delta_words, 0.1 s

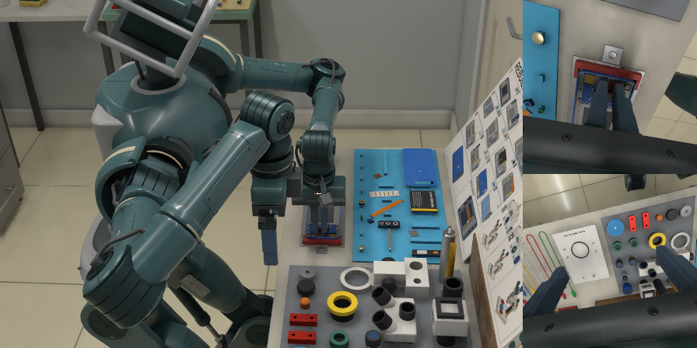R -24 735 896, 0 100 0, 11 0 99, 110. L 64 1022 1257, 0 100 0, -99 0 11, 8. Base. Camera 1061, -3 57 82, 100 6 0

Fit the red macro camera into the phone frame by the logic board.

R right 0 L left 3 down 1 tipaway 0 close 2 B500500500
